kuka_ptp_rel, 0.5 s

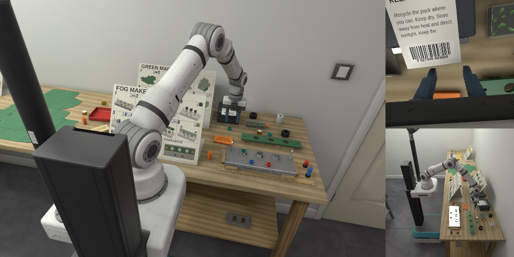R joints 24 53 82 0 46 -23, 639 -254 65, 0 0 -100, 0 -100 0, 44. Torso joints 588. Base. Camera -433 -248 734, 81 15 -57, 20 -98 3

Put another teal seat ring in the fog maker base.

PTP_REL {A1 -0.25, A2 0.72, A3 -0.54, A4 -0.02, A5 -0.16, A6 0.26}
